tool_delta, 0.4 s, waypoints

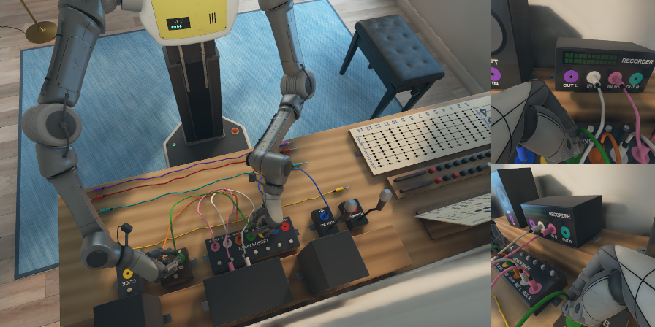R -183 968 180, 49 75 44, 65 2 -76, 0, tips 17 41 134, 18 58 135, 7 47 76, -11 43 68. L 60 968 260, -54 78 -32, -48 3 88, 0, tips 17 -40 135, 18 -57 136, 7 -47 75, -10 -43 67. Base. Camera 1074, 3 88 47, 100 -4 0

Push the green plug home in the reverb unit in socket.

R490500511t502517494i503483493m500500495r500501495 L490501512500500500501t502482493i504520492m500500495r500500496 B500500500
